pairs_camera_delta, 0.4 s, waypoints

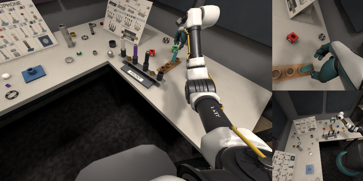R 255 -274 683, -3 58 81, -12 -81 57, 38, tips 15 20 124, 24 73 125, 6 73 125, -10 40 66, -22 39 60. Base. Head -18 48. Camera 542, 3 -58 -81

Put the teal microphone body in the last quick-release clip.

position x=+0 y=+34 z=+48 rotation rx=+0.3 ry=+0.7 rz=+0.1 grip=+1 thumb thumb_x=+0 thumb_y=-1 thumb_z=+0 index index_x=+0 index_y=+0 index_z=+0 ring ring_x=+0 ring_y=+0 ring_z=+0 little little_x=+1 little_y=+1 little_z=-1 | base forward=+0 left=+0 turn_left=+0.0
